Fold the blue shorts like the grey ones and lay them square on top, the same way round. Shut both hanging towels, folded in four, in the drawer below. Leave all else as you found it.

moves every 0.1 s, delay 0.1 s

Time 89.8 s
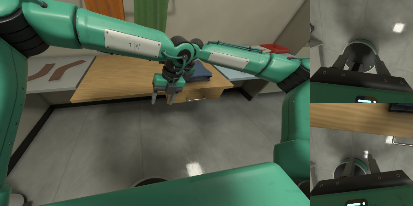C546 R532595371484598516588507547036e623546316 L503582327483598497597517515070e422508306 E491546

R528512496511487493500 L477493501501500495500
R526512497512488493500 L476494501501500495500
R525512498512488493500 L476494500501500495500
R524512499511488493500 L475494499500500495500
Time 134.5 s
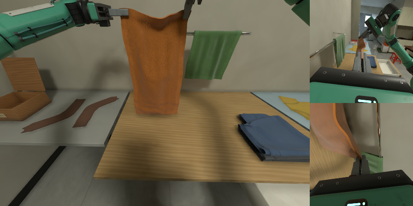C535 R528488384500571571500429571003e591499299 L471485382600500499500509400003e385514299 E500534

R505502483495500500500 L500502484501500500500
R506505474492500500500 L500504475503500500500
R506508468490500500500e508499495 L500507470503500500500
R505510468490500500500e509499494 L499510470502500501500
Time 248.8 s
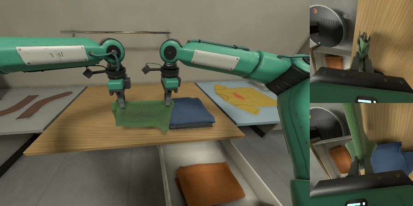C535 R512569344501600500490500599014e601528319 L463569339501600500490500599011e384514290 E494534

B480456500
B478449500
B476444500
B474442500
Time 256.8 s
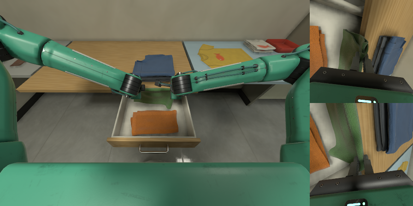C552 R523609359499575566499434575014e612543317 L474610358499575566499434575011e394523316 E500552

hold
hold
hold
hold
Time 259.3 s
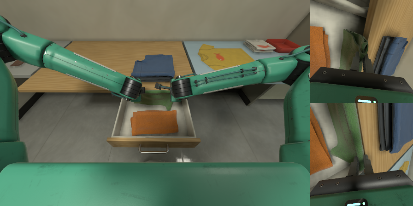C552 R523612355499575566499434575014e612545317 L474612354499576565499435576011e394525317 E500552

R501502475497500500500e499499501 L500502476498500500500e503500501
R501503475496500499500 L500503475497500500500e503499501
R500504475495500499500 L500504475496499500500e502501502
R500506475494500500500 L500506476494499500500e501503502
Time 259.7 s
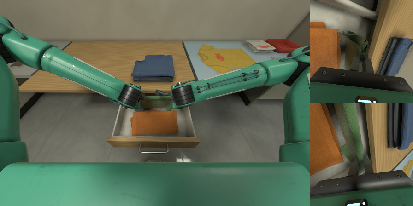C552 R523614344499578562499438578014e612545317 L474614344499578562499438578011e395525317 E500552

R500507476493500500500 L500507476493500500500e501502501
R500509477493500500500 L500509476493500500500
R500510477492500500500 L500511477492500500500
R500513477491500500500 L500513478491500500500
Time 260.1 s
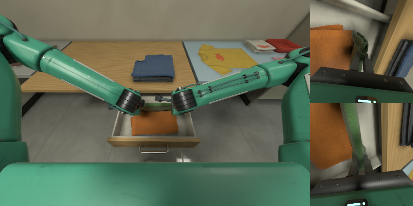C552 R523618334499584554499446584014e612547318 L474618334499584554499446584011e395527318 E500552

R500515478491501500500 L500515478490500500500
R500516480491500500500 L500516479490500500500
R500516480490500500500 L499516480490500500500e501508503
R500516481489500500500 L500516481489500500500
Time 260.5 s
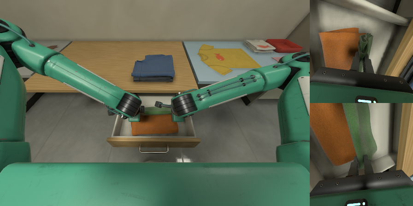C552 R523625325499591541499459591014e612552318 L474625325499591541499459591010e395531320 E500552

R500515482488500500500 L500515482488500500500
R501514483487500500500 L500514483487500500500
R500513484486500500500 L500513484486500500500
R500512484486500500500 L500513485486500500500
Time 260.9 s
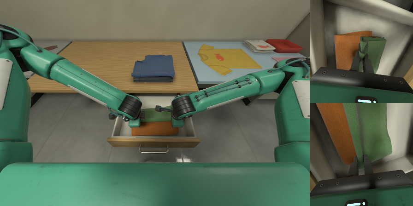C552 R523632318499597524499476597014e612556318 L474632317499597524499476597010e395535320 E500552

R500511486487500500500 L499512485486500500500
R500509489489500500500 L499509489489500500500
R500506492492500499500e499502502 L500506492492500500500e499503501
R500503495496500500500e498498501 L500503495495500500500
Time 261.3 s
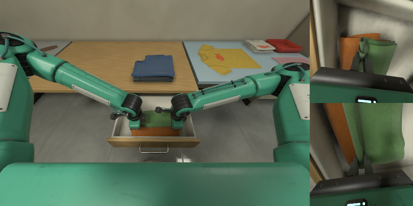C552 R523637313499600506499494600014e612558318 L474637312500600506499494600011e394539321 E500552

R500501498498500500500
hold
hold
hold
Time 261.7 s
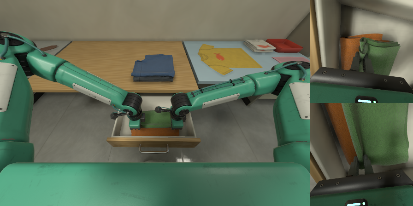C552 R523637312500600503499497600014e612557318 L474637312500600503499497600011e394538321 E500552

R501496496504500500528 L499497495504500500531
R501492492508500500500 L499493492507500500500
R500491488508500500500 L500491489508500500500
R499491487507500500500 L501491488507500500500
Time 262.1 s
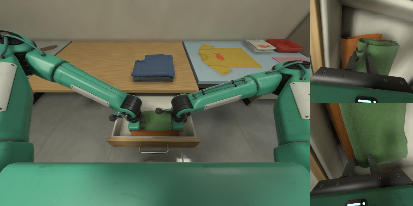C552 R524635310499599510499490599042e612556318 L474635309500599510499490599042e395537321 E500552

R500487488507500500500 L500487488506500500500
R500481490506500500500 L500481490506500500500e505485499
R500474496502500500500 L500474495502500500500
R500468502498500500500 L500468501498500500500
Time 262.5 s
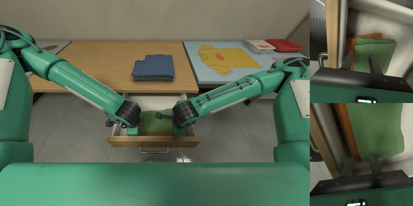C552 R524629305499598519499481598042e611552319 L474629305500598519499481598042e396531320 E500552

R500462506495500499500 L500463506496500500500
R499459507495500499500 L500459507495500500500
R499462505495500500500 L500462506495500500500e487478484
R500469504496500500500 L500469504496500500500e491484488
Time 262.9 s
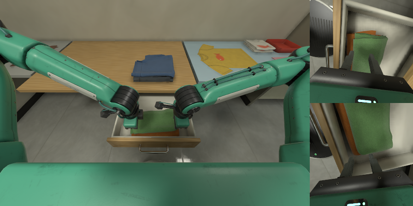C552 R523612308500599513499487599042e614541316 L474612308500599513499487599042e390520313 E500552

R500482502498500500500 L500482502e495491493
L500494500499500500500e498498498
hold
hold
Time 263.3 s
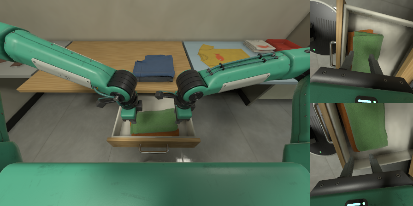C552 R523606309500599510499490599042e615539315 L474606309500600510499490600042e388518311 E500552

hold
R500499499
L500500499
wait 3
R495500492500500500495 L494496500499502500500
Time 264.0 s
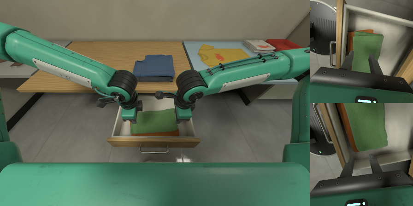C552 R523606309500599510499490599042e614539315 L474606308500600510499490600042e388518311 E500552

R490500484499500500500 L488491502498505500500
R484501476498500500495 L480486503498507500500
R480502470497500500500 L476483504497509501500
R478503469497500500495e468499517 L474482503496510501500
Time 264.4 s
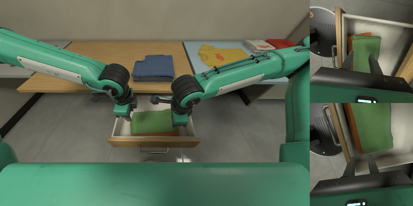C552 R517607300500600508499492600032e605539320 L467601310500600506509494599042e378519305 E500552

R479504472497500500500e466499515 L475482504496510501500
R480506475497500500495 L476482504497510500500
R480508478 L477483503497510500500
R479511480498500500495 L477483503498510501500e480502480
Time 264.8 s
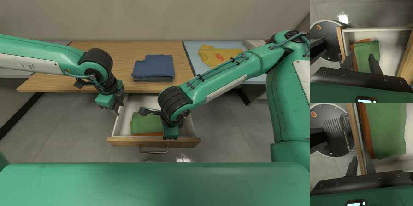C552 R508609289500600504499496600022e590539326 L456593312501600501524499597042e366521294 E500552

R479516482498500500500 L477483503499510501500e482501480
R480523484498500501495 L478484503499510500500
R481528486 L479484503500510500500
R487530490499500500497 L480485504500510501500
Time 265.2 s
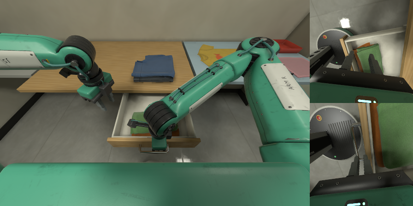C552 R499620282500600501499499600012e575547331 L446587314501600500539500592042e358523285 E500552

R494529495499500500500 L481486504500511501500
R499524498499500500497 L486488504500510500500
R501517499 L491491503500508500500
R501509499 L495496501
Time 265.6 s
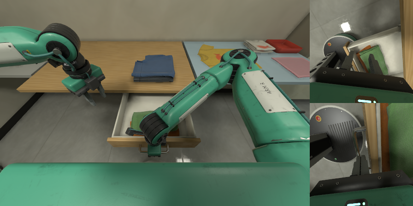C552 R497631281500600500499500600001e572555332 L439582316501600500552500585042e353525279 E500552

hold
L501499499
hold
hold
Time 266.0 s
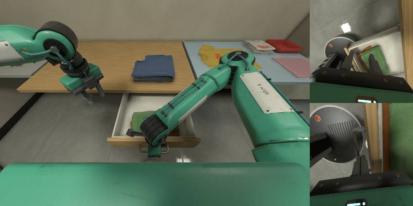C552 R497631281500600500499500600001e571556332 L438582316500600500553500585042e353526279 E500552

hold
L502499499
hold
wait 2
R501500505501500501500
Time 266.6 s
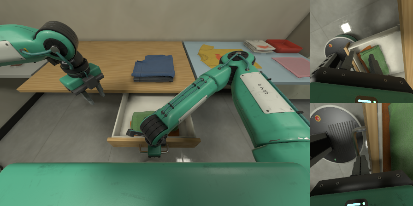C552 R498631281500600500499500600001e571556332 L439582316500600500553500585042e353525279 E500552

R501500512
R501499519502500500500
R501499525503500500500
R501499530503500500500 L501499500
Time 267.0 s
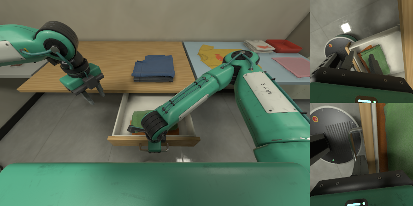C552 R498632288500600502499498600000e576555332 L439582316500600500553500585042e354525280 E500552

R501499532503500500500
R500499532505500500500e508490498
R500500531507500500500
R500500532509500500500
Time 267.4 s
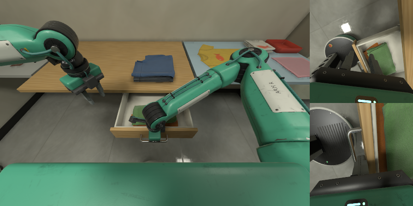C552 R497632300500600508499492600000e579551331 L439581316500600500553500585042e353525280 E500552

R500500532509500500500
R500500533510500500500
R500500533510499500500
R500500532510499500500
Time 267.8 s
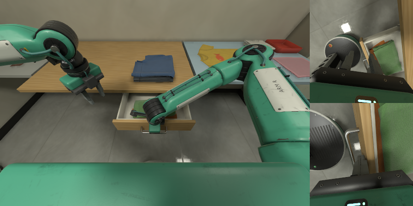C552 R497632313500598521499479598000e580549331 L439581316500600500553500585042e353525280 E500552

R499500532510500500500
R499500532510500500500
R499500533510500501500e499495499
R499500533510500501500 Le501497500
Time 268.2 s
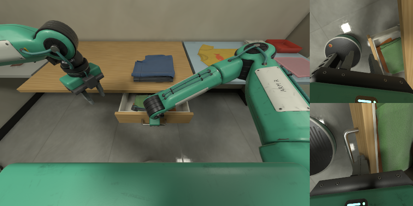C552 R497632325500594533499467594000e581547330 L439581316500600500553500585042e353525280 E500552

R499499532509499500500
R499499532508499500500
R499499532508499501500
R498499532508500501500
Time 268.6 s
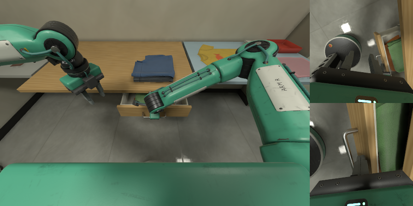C552 R497632337500591542499458591000e581547330 L439582316500600500553500585042e353525280 E500552

R498499532507500501500
R498499531507499501500
R498499531507499501500
R498499532507499501500e498499500
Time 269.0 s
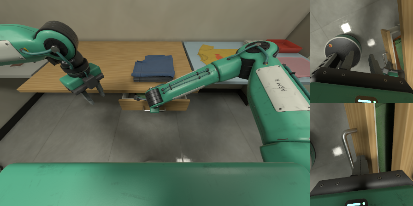C552 R497632350500587550499450587000e581547330 L439581316500600500553500585042e353525280 E500552

R498499531507499501500
R498499525506499500500
R498499518504499500500
R497498511503499501500
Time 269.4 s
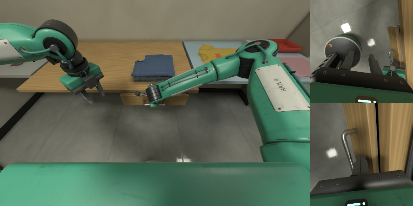C552 R497632359501583555499445583000e581547330 L439581316500600500553500585042e353525279 E500552

R497498506
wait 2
R497498504
R497498505
R497498507
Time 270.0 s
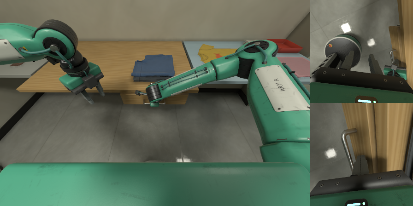C552 R497632360500583556499444583000e581547330 L439581316500600500553500585042e353524279 E500552

R497498508
R497498509
R497498509
R497498509
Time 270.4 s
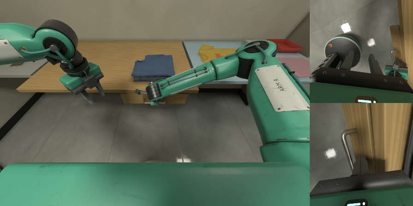C552 R497632362501583556500444583000e581547330 L439581316500600500553500585042e353525279 E500552

R497498508
R497498507
R497498506
hold
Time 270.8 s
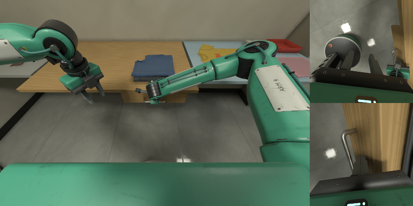C552 R497632364501583555499445583000e581547330 L439581316500600500553500585042e353525280 E500552

R497499506
hold
hold
R497499508
R497499510
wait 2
